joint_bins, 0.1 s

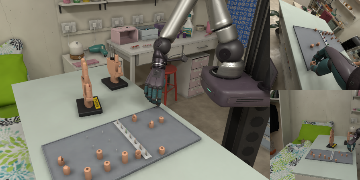R joints 43 28 46 130 42 24 -111, 378 103 48, -1 1 -100, 33 95 0, 11, tips 15 33 124, 21 61 126, 4 56 124, -12 53 122, -28 55 109. Torso joints 617. Base. Camera 503 921 528, -3 -89 -46, -100 3 0

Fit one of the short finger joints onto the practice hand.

134 116 126 121 126 145 137 0 128 129 128 128 128 128 128 128 128 128 128 128 128 128 128 128 128 128 128
